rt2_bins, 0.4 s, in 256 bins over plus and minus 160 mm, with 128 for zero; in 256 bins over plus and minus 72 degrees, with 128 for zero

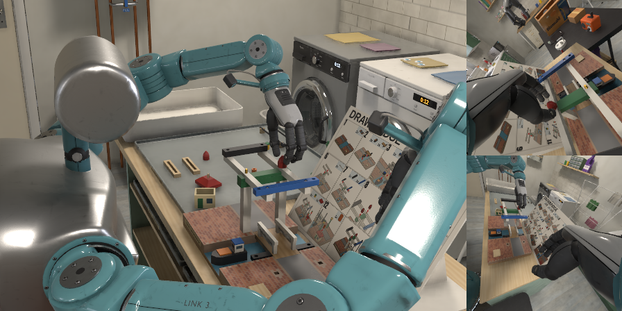R 508 -275 292, -27 27 -93, 71 71 0, 32, tips 15 23 124, 21 70 125, 4 70 125. L 557 144 198, 0 0 -100, -17 99 0, 28, tips 15 -25 124, 21 -68 125, 4 -69 125. Base. Camera 45 -857 673, 34 85 -39, 93 -37 1

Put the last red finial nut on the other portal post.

0 128 128 128 128 128 128 170 128 128 128 128 128 128 128 128 128 128 141 163 128 128 131 175 128 128 128 128 127 128 128 128 128 128 128 128
